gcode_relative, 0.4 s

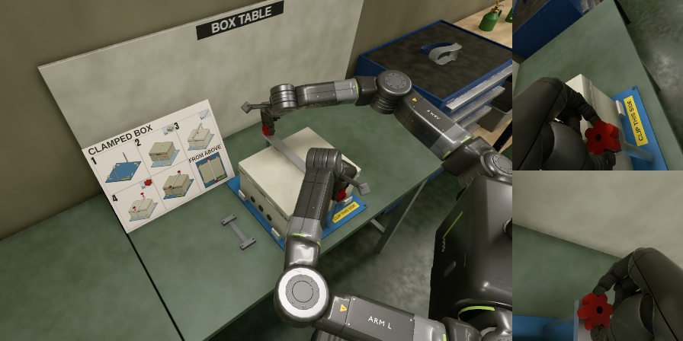R 640 -312 196, 1 0 -100, 59 -81 0, 16, tips 1 26 122, 16 70 125, 7 44 64, -10 41 57, -21 41 52. L 346 -144 196, -1 -1 -100, 35 94 -1, 19, tips 14 -25 124, 14 -71 126, 6 -45 63, -10 -43 56, -22 -42 51. Base. Camera 340 487 943, 26 -61 -75, -92 -40 1

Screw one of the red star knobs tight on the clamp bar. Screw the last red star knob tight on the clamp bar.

T1 G91 G1 X-1.0 Y-0.6 Z0.7 A0.1 B-0.1 C-0.5 S1.2
T1 M100 (thumb) 3.2 0.6 0.2
T1 M100 (index) -0.2 0.8 1.2
T1 M100 (middle) 0.0 1.0 -0.9
T1 M100 (ring) -0.9 0.7 -0.4
T1 M100 (little) -0.7 1.3 -1.4
T2 G91 G1 X-0.8 Y-0.1 Z0.3 A0.0 B0.0 C0.0 S3.7
M100 (base) 0.1 0.0 -0.1
